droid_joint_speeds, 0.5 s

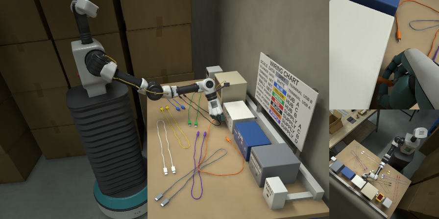R joints 49 12 41 -23 -81 115, 609 -457 869, 37 1 -93, -40 -90 -17, 1, tips 17 35 106, 19 56 108, 6 45 63, -10 43 56, -22 41 51. Torso joints 370. Base. Camera -33 -1372 1658, 26 81 -53, 92 -37 -10

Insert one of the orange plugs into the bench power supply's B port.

[0.11, -0.01, -0.20, -0.03, 0.08, 0.03, 1.00, 0.000, 0.000, 0.000, 0.000, 0.000, 0.000, 0.000, 0.000, 0.000, 0.000, 0.000, 0.000, 0.000, 0.000, 0.000, 0.000, 0.000, 0.000, -0.002]
